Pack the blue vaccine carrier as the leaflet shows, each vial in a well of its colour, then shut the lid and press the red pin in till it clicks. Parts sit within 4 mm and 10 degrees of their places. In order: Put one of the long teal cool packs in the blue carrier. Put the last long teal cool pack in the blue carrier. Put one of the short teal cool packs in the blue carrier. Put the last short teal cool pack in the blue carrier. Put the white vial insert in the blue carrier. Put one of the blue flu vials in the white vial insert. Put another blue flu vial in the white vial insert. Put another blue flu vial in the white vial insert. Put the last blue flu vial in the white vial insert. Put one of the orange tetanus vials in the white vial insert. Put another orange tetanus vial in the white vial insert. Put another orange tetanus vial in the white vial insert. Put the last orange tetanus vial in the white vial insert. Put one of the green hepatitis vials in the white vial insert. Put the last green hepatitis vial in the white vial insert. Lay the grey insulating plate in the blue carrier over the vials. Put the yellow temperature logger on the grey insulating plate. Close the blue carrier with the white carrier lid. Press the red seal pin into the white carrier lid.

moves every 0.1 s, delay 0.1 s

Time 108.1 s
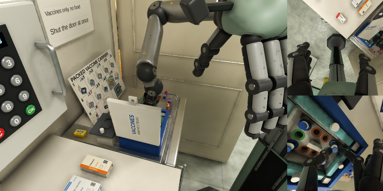C535 R500648415483594531455465582012t500484645i523597633m500514647r477595636e518534449 L531537305500600501469499595126t500576645i523426647m500426647r477426647e575463245

R502501499
R501502500499500500500
R500503501498500499500
R500503501498500499500
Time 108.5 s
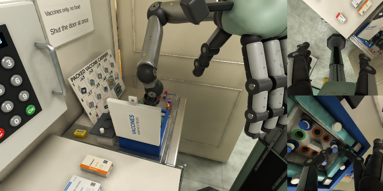C535 R501649415483594530455465582012t500484645i523597633m500514647r477595636e518534449 L531537305500600501469499595126t500576645i523426647m500426647r477426647e575463245

hold
hold
hold
Rt500502499m500498499r500504497
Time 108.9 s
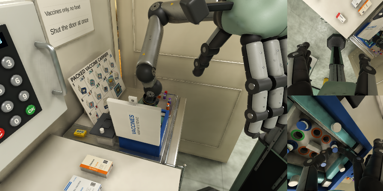C535 R500650415485595529455467583012t500484645i523597633m500514647r477595636e519534450 L531537305500600501469499595126t500576645i523426647m500426647r477426647e575463245

R501498499t500501500m500499500r500501499
Rt500499500m500501500r500499500
Rr500499501
Rt500498500m500501500r500497502
